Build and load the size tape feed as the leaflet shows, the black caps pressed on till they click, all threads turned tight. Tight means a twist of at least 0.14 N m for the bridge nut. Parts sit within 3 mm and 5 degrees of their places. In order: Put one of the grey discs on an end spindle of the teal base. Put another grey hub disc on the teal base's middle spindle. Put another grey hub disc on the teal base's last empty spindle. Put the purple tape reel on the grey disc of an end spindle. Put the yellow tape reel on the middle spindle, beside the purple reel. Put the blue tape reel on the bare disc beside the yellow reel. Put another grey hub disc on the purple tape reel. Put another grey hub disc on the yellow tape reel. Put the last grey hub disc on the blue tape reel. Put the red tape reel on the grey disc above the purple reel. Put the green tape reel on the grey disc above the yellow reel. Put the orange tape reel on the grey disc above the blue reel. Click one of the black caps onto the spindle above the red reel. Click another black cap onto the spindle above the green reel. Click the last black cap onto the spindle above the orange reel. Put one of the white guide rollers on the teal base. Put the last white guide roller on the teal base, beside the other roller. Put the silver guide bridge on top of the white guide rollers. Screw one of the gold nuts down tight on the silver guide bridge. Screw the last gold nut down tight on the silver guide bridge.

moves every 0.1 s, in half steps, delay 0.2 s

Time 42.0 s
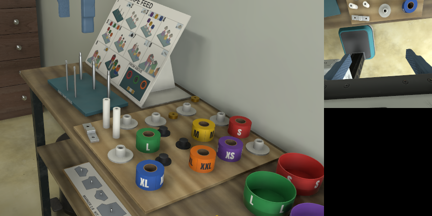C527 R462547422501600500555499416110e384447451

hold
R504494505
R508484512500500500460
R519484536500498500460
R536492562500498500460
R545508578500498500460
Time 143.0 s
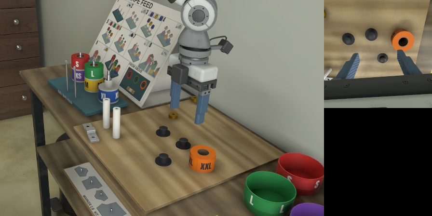C527 R523599432500600500561500421076e448484445

R533536463
R518524478
R508510491
hold
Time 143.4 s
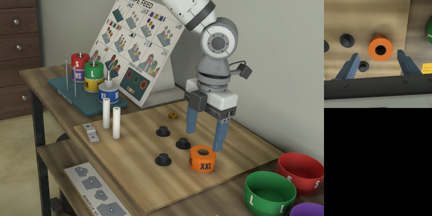C527 R531607422500600500561500421076e456497439

hold
hold
R498516501
R498534501
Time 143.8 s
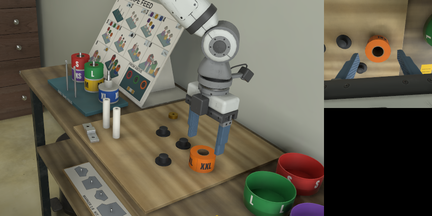C527 R532609421500600499561499421076e457499438

R498544501
R500542500502500499473
R500528500
R499512498
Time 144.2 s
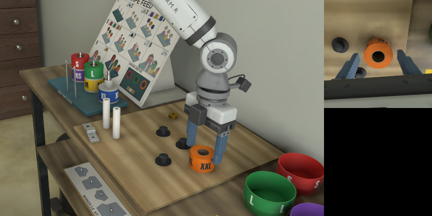C527 R532616421500600500561500421076e458502438

hold
hold
R500500500
hold
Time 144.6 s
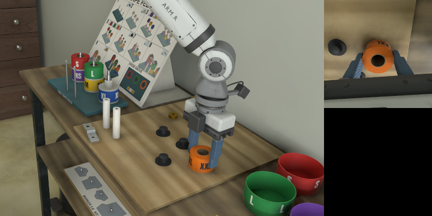C527 R532619421500600500561500421057e459505437

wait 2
R500486500
R497468505
R480452525
R459446546
R444454563
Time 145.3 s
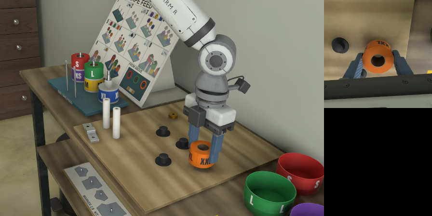C527 R531614422500600500561500421057e458502438

R436466573
R434474578
R434476578
R433478577
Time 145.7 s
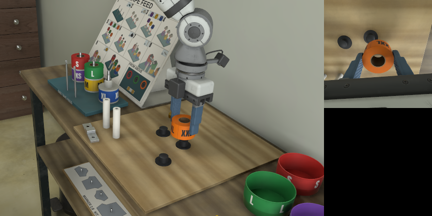C527 R519606437501600500561500421057e451488445

R433480577
R433480577
R433478577
R433478577
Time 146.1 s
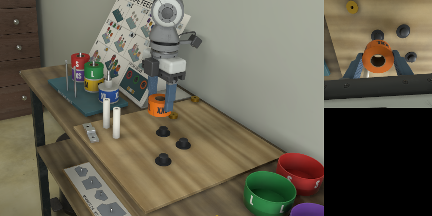C527 R506602452501600500561500421057e442476454

R433478577
R433478577
R433478577
R434478578
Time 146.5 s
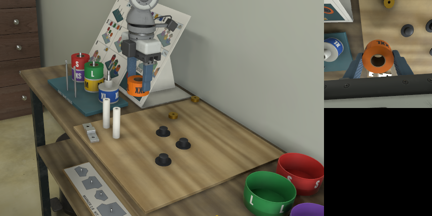C527 R490597471501600500561500421057e432468463

R435480576
R442482570
R449484559
R463488543
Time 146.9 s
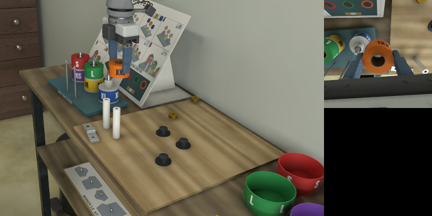C527 R476592488501600500561500421057e422461471

R476492526498500501500
R491496511
hold
R500500500
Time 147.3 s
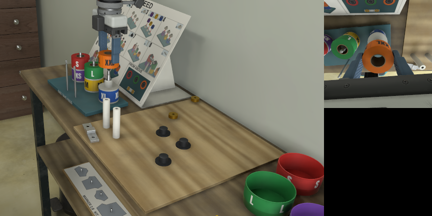C527 R469590496500600499561499421057e416459475

hold
R500500500
R502510499
R501524498
R501542498
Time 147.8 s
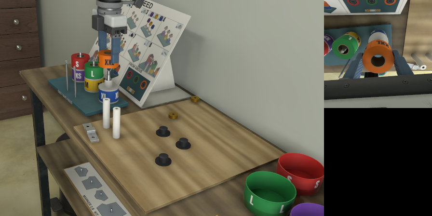C527 R469590496500600499561499421057e416459475

R502552499
R500550500
R500542500
R498532501
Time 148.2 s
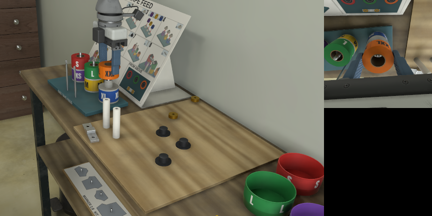C527 R469599496500600499561499421057e422463478

R500522500
R500512500
hold
hold
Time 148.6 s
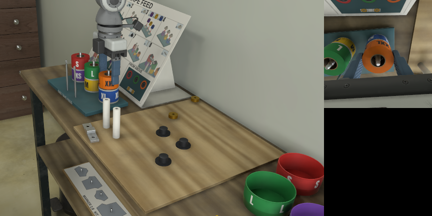C527 R469606496500600499561499421057e427467480

R499500498500500500516
hold
hold
hold
